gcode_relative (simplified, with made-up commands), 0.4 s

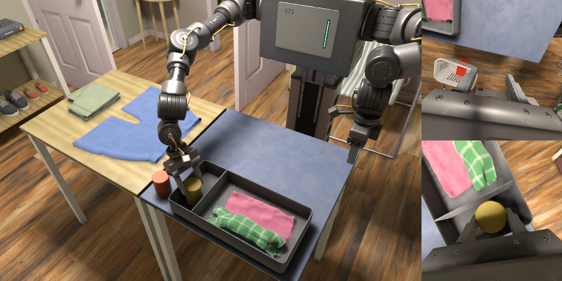R 697 -119 80, 10 38 -92, 97 -25 0, 59. L 421 301 212, 0 0 -100, -100 1 0, 63. Camera 1206 373 913, -59 -46 -67, -56 82 -7

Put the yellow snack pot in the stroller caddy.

T1 G91 G1 X0.3 Y-0.3 Z-5.5 A0.1 B0.2 C0.1 S75.9
